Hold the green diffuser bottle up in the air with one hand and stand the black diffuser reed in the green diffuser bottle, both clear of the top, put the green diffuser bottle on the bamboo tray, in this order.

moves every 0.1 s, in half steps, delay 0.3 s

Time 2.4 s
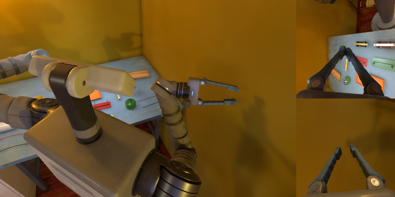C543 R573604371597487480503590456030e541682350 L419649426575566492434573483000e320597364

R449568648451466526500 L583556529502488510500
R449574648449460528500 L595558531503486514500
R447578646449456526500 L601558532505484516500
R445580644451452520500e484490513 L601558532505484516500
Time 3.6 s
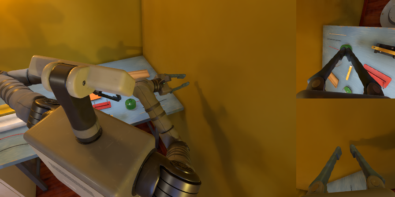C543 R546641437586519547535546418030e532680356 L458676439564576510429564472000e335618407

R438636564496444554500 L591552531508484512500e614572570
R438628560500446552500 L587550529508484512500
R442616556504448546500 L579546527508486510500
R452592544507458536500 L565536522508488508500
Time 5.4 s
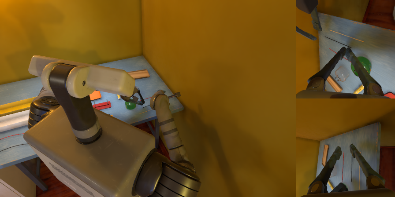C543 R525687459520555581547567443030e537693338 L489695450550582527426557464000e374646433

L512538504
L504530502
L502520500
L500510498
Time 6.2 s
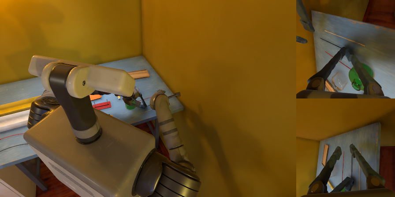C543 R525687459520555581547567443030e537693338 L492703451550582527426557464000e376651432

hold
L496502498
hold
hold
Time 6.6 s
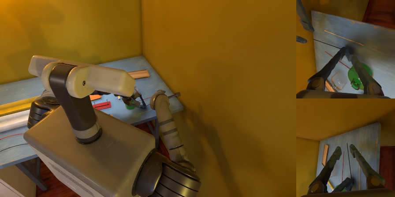C543 R525687459519555581547567443030e537693338 L491703451550582527426557464000e375651432

hold
hold
hold
hold
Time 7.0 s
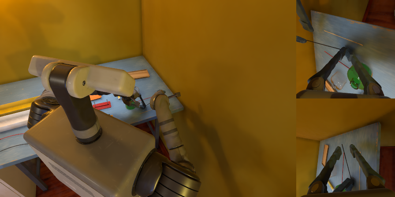C543 R525687459520555581547567443030e537693338 L491703450550582527426557464000e375651432

R498498504506498496500
R496498506512496494500
R491500514518494491500
R491504522520494491500
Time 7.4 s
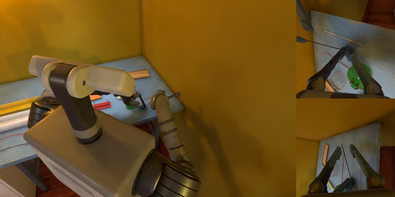C543 R525687459520554582548568444030e537693338 L491703450550582527426557464000e375651432

R493514534514496493500
R497520540
R499520536504498498500
R501516526e498496510
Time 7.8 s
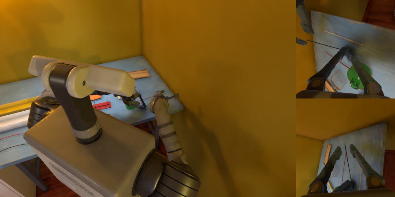C543 R523687462519545587553570452030e534695334 L491703450550582527426557464000e375651432

R499510514e502496504
R500504506
hold
R500500500500500500470
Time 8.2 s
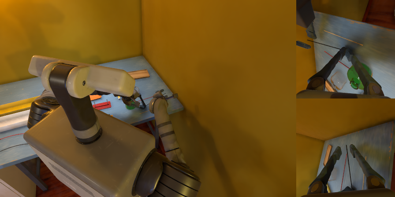C543 R523690468519543588554571454030e533695336 L491703450550582527426557464000e375651432

hold
R500500500
hold
hold
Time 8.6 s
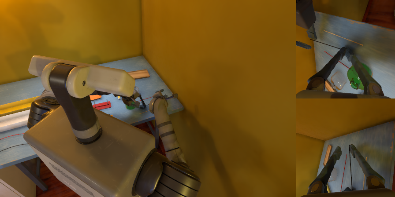C543 R523691468519543588554571454030e533695336 L491703450550582527426557464000e375651432

hold
hold
hold
R500500500500500500526
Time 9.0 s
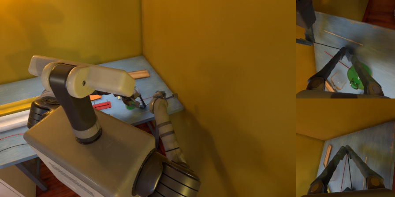C543 R523691468519543588554571454000e533695336 L491703450550582527426557464000e375651432

hold
hold
hold
hold
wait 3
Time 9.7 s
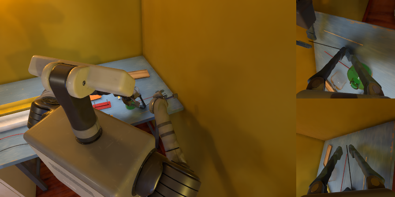C543 R523691468519543588554571454026e533695336 L491703450550582527426557464000e375651432

R500502502502502500500
R500506504504502502500
R500512506506502504500
R498514508508502506500
R498514508508502506500
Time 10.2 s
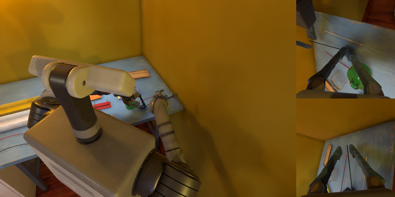C543 R523691468520542588553571454026e532695336 L491703450550582527426557464000e375651432

R498510508508500506500
R500508504
R500504502502500502500
hold
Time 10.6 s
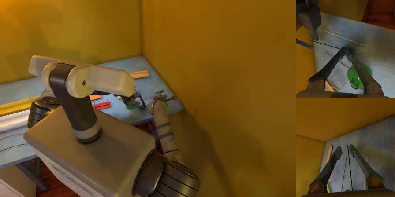C543 R523693469519539590550575457026e530696335 L491703450550582527426557464000e375651432

hold
hold
R500500500500500500474
hold
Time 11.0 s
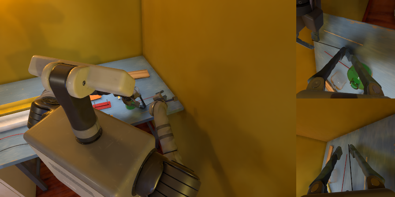C543 R523694470519539590549576457026e530696334 L491703450550582527426557464000e375651432

hold
hold
hold
hold
hold
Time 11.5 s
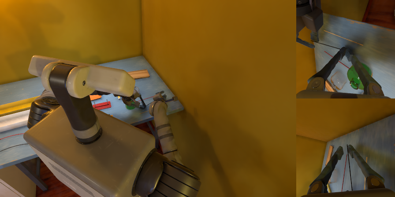C543 R523694470519539590549576457002e530696334 L491703450550582527426557464000e375651432

hold
L500494500
L500488500
R500496500 L500474500
R500490500 L496460498
R500480500 L492446496
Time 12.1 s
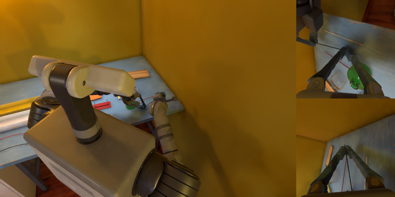C543 R523694470519539590549576457001e530696334 L491703450550582527426557464000e375651432

R500468500 L486438493
R498454500500500498500 L480436489498498500500
R494440500502498494500 L476436491496496498540
R484428499505496486500e511486522 L470446493490492494540
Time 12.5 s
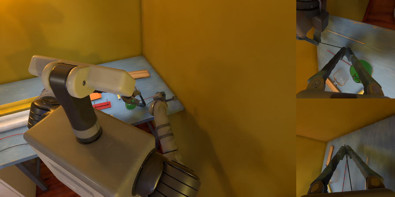C543 R523692470519539590550576457001e530696335 L490696450550582527426557464000e374647433

R474422499509494480500e509486522 L468460497482488489540
R460416499511494470500e505486522 L466474503475482485540
R452410496515492463500 L466486507469478483540
R444406496516492457500 L466492509465476481540
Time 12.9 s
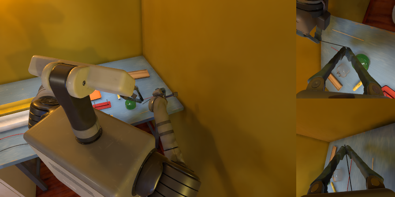C543 R521682469519537591553574459001e532694339 L486686449551582526428557460000e369642432

R442404496518492455500 L464496511463474481540
R442404498516494455500 L464496511463474481540
R442406496518494455500 L464496511463474481528
R444404498520496455500e497478532 L466496509463474481500
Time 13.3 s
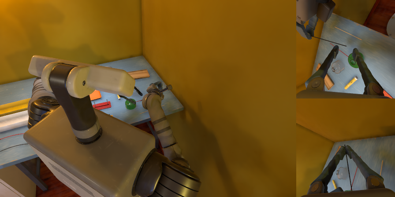C543 R514666469521525595570564468001e531691343 L480683449556581518440555441056e360641427

R446408496522496457500 L470496509461476483500
R450408498526496459500 L474498509461476483500
R454412498529494463500 L478498507461478481500
R456412500533494465500 L482500505461478481500
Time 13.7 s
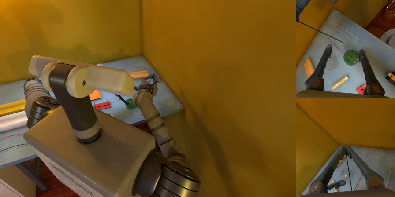C543 R504650468523509597586546476001e530688348 L474683451563577510457545422094e352639422

R456414500535496465500 L482500505461480481500
R458412500537498465500 L484500505461480481500
R458414498537500465500 L484500505461482481500
R462420499535500469500e501480522 L486500505463482483500
